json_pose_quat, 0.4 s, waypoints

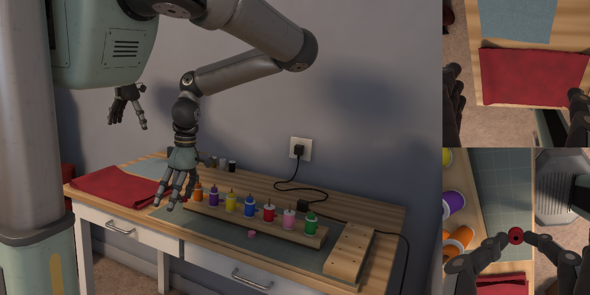R 308 -67 89, -2 1 -100, -100 -2 2, 16, tips 0 -18 145, 23 91 138, 0 16 146, -23 91 138. L 480 320 213, 0 0 -100, 0 -100 0, 126, tips 0 76 145, 23 -74 147, 0 -74 147, -23 -74 147. Base. Camera -423 -632 501, 82 50 -28, 53 -85 3
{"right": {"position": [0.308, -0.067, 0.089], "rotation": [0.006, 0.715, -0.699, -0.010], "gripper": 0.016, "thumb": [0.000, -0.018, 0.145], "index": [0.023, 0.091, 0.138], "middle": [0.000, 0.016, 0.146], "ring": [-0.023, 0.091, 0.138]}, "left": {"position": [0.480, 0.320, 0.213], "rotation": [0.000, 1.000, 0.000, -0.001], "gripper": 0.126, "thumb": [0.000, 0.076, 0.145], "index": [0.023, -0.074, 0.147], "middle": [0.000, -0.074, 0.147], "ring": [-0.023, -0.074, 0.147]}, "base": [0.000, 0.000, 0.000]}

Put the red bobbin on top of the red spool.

{"right": {"position": [0.341, -0.151, 0.129], "rotation": [0.012, 0.715, -0.699, -0.011], "gripper": 0.001, "thumb": [0.000, -0.014, 0.143], "index": [0.023, 0.088, 0.141], "middle": [0.000, 0.008, 0.143], "ring": [-0.023, 0.085, 0.141]}, "left": {"position": [0.480, 0.319, 0.213]}}
